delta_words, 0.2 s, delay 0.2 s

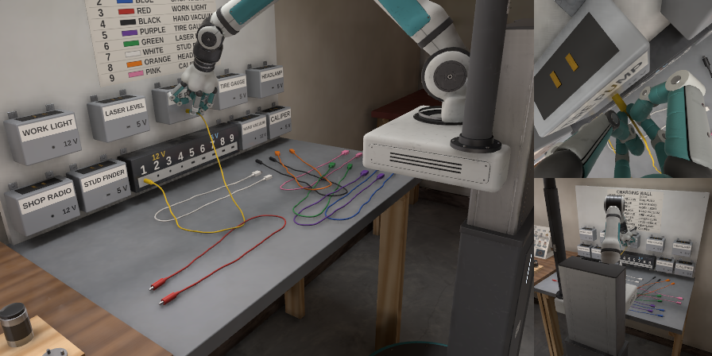R -237 284 1336, -35 87 35, 63 50 -60, 19, tips 0 28 100, 26 -8 108, 9 8 145, -8 9 142, -26 -9 108. Base. Camera 526, -2 36 93, 100 5 0

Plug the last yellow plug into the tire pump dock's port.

R left 5 up 1 away 4 tipaway 0 open 8t500500500i500500500m503506500r497505500l500500500 B500500500
